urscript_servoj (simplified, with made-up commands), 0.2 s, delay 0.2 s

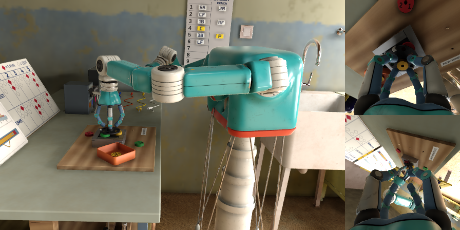R joints 35 61 -18 140 64 -66 -60, 427 -173 194, 58 59 -57, -67 74 7, 35, tips 0 -24 123, 24 0 123, 0 24 123, -24 0 123. L joints 85 24 -64 65 -98 95 -27, 547 73 89, 0 0 -100, 13 -99 0, 31, tips 0 22 123, 22 0 123, 0 -23 123, -22 0 123. Torso joints 379. Base. Camera 457 1114 431, -13 -95 -28, -99 12 5
right: servoj([0.6114, 1.0639, -0.3073, 2.4396, 1.1088, -1.1559, -1.0436])
right: rq_move(184)
right: set_thumb([0.000, -0.024, 0.123])
right: set_index([0.024, 0.000, 0.123])
right: set_middle([0.000, 0.024, 0.123])
right: set_ring([-0.024, 0.000, 0.123])
left: servoj([1.4748, 0.4271, -1.1190, 1.1419, -1.7177, 1.6519, -0.4654])
left: rq_move(192)
left: set_thumb([0.000, 0.022, 0.123])
left: set_index([0.022, 0.000, 0.123])
left: set_middle([0.000, -0.023, 0.123])
left: set_ring([-0.022, 0.000, 0.123])
set_torso([0.379])
set_base([0.000, 0.000, 0.0000])

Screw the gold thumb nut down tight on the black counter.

right: servoj([0.6143, 1.0650, -0.3055, 2.4403, 1.1115, -1.1578, -1.0420])
right: rq_move(185)
right: set_thumb([0.000, -0.023, 0.123])
left: servoj([1.4560, 0.4119, -1.0714, 1.1346, -1.7543, 1.6873, 0.3982])
left: rq_move(191)
left: set_middle([0.000, -0.022, 0.123])
set_torso([0.378])
